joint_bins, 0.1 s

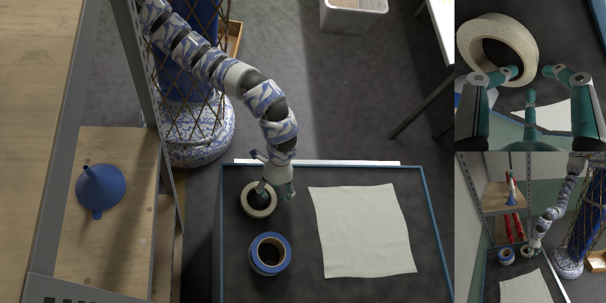R joints -32 17 -10 17 -24 -34 -71, 735 329 29, 30 6 -95, -32 95 -4, 44, tips 0 -30 147, 25 15 146, -26 15 146. Torso joints 725. Camera 1078 112 1092, -41 6 -91, 1 100 6

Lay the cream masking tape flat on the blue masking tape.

128 128 128 128 128 128 128 79 128 128 128 128 128 128 128 128 128 128
